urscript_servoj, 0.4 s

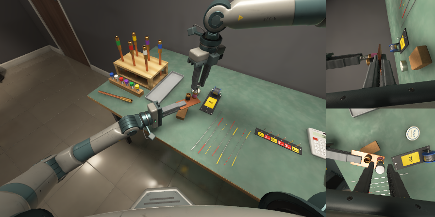R joints 114 38 -111 110 -73 78 40, 562 -184 193, -1 1 -100, 45 -89 -2, 34. L joints 29 28 -59 120 -145 18 -84, 520 -120 114, 39 -92 -1, -1 1 -100, 6. Torso joints 640. Camera 131 -5 579, 62 -4 -78, -6 -100 0
servoj([1.9920, 0.6641, -1.9340, 1.9182, -1.2771, 1.3673, 0.6964]) # right
rq_move(188) # right
servoj([0.5140, 0.4921, -1.0348, 2.0924, -2.5349, 0.3088, -1.4575]) # left
rq_move(244) # left
set_torso([0.640])

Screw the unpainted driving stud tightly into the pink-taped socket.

servoj([1.9211, 0.6819, -1.8341, 1.9167, -1.3142, 1.4359, -0.3134]) # right
servoj([0.5114, 0.4921, -1.0352, 2.0901, -2.5361, 0.2948, -1.4606]) # left
rq_move(255) # left
